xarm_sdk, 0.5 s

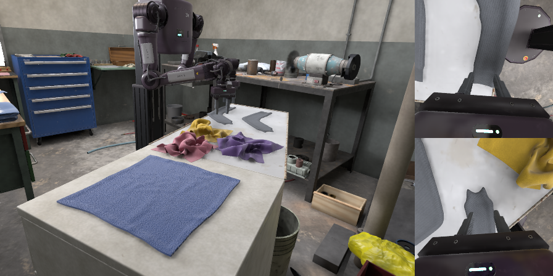R 440 -129 853, 0 0 -100, -71 -70 0, 44. L 370 141 853, 0 0 -100, -100 0 0, 44. Base. Camera 910 -1280 1160, -40 85 -34, 90 44 4
right.set_servo_cartesian([439.6, -128.6, 853.4, -179.9, -0.2, -45.5])
right.set_gripper_position(343)
left.set_servo_cartesian([369.6, 141.1, 853.1, -179.9, -0.1, -89.8])
left.set_gripper_position(343)
base.move(0.0, 0.0, 0.0)

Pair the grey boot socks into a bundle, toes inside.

right.set_servo_cartesian([446.2, -129.3, 845.6, -180.0, -0.1, -45.5])
right.set_gripper_position(289)
left.set_servo_cartesian([367.7, 146.7, 845.3, -180.0, -0.1, -91.3])
left.set_gripper_position(289)
base.move(0.0, 0.2, 0.0)
